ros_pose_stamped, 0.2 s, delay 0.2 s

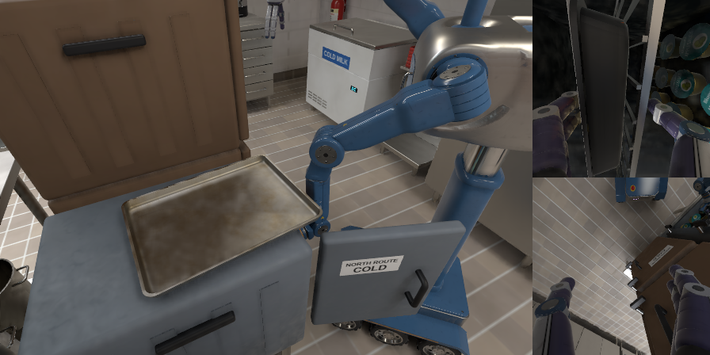R 668 -226 1211, 2 0 -100, 0 100 0, 126, tips 0 -75 146, 12 74 147, -12 74 147. L 533 402 660, 70 69 -16, -11 -11 -99, 76, tips 0 45 146, 12 -48 147, -12 -48 147. Camera 273 940 1466, 29 -72 -63, -94 -34 -4
right_pose: {position: {x: 0.6680, y: -0.2257, z: 1.2115}, orientation: {x: 0.000, y: 1.000, z: 0.000, w: 0.009}}
right_gripper: {position: 0.1261}
right_thumb: {thumb_x: 0.0000, thumb_y: -0.0749, thumb_z: 0.1456}
right_index: {index_x: 0.0115, index_y: 0.0736, index_z: 0.1467}
right_middle: {middle_x: -0.0115, middle_y: 0.0736, middle_z: 0.1467}
left_pose: {position: {x: 0.5327, y: 0.4019, z: 0.6598}, orientation: {x: -0.704, y: 0.294, z: -0.250, w: 0.597}}
left_gripper: {position: 0.0761}
left_thumb: {thumb_x: 0.0000, thumb_y: 0.0451, thumb_z: 0.1457}
left_index: {index_x: 0.0115, index_y: -0.0481, index_z: 0.1466}
left_middle: {middle_x: -0.0115, middle_y: -0.0481, middle_z: 0.1466}

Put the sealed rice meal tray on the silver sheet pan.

right_pose: {position: {x: 0.6685, y: -0.2252, z: 1.2110}, orientation: {x: 0.000, y: 1.000, z: -0.001, w: 0.008}}
left_pose: {position: {x: 0.5130, y: 0.3821, z: 0.6485}, orientation: {x: -0.706, y: 0.296, z: -0.249, w: 0.593}}
left_gripper: {position: 0.0672}
left_thumb: {thumb_x: 0.0000, thumb_y: 0.0447, thumb_z: 0.1461}
left_index: {index_x: 0.0115, index_y: -0.0404, index_z: 0.1464}
left_middle: {middle_x: -0.0115, middle_y: -0.0405, middle_z: 0.1464}
